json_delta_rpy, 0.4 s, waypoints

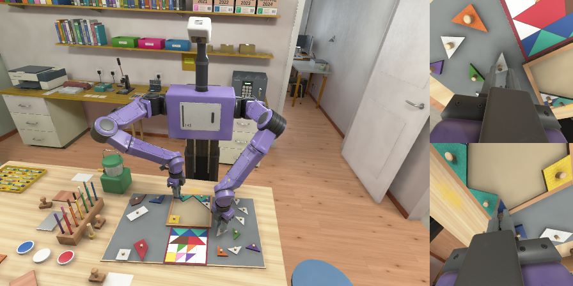R 270 -110 65, 0 0 -100, 94 -35 0, 10. L 456 122 51, -1 0 -100, -65 -76 1, 23. Base. Camera 1161 67 907, -86 1 -51, -1 100 4

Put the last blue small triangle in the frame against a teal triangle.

{"right": {"position": {"x": -2.8, "y": 1.3, "z": -0.4}, "rotation": {"roll": 0.1, "pitch": 0.1, "yaw": 1.4}, "grip": 0.08}, "left": {"position": {"x": 3.6, "y": 1.1, "z": -1.5}, "rotation": {"roll": 0.1, "pitch": -0.2, "yaw": 0.0}}}
